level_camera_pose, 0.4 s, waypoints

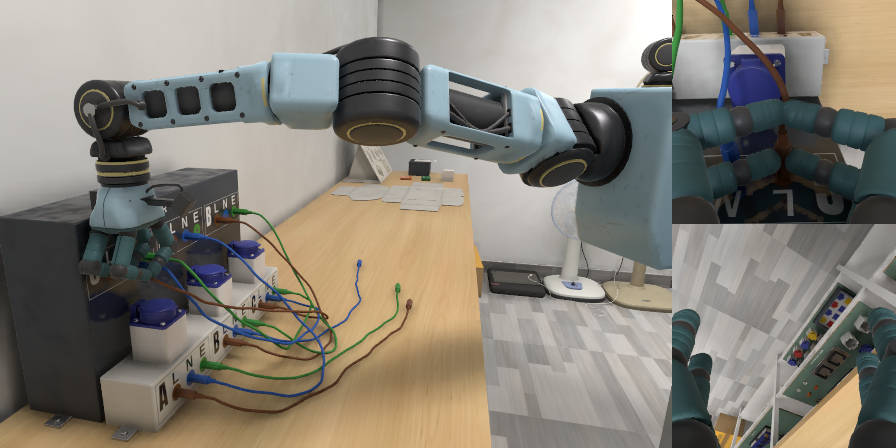R 672 140 1053, 0 100 0, -96 0 -28, 112, tips 19 -66 131, 19 66 131, -19 66 131, -19 -66 131. L -255 238 582, 1 100 -1, -27 0 -96, 0, tips 19 5 108, 19 -6 108, -19 -10 107, -19 9 107. Base. Camera 416, 0 26 97, 100 0 0
R668535513500600500404500472112t500500500i500500500m500500500r500500500 L436560396501600499473500404000t500500500i500500500m500500500r500500500 B500500500

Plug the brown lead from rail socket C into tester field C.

R667535513500600500404500472112 L438555395502600499472500404024t500518502i500483501m500487503r500514503
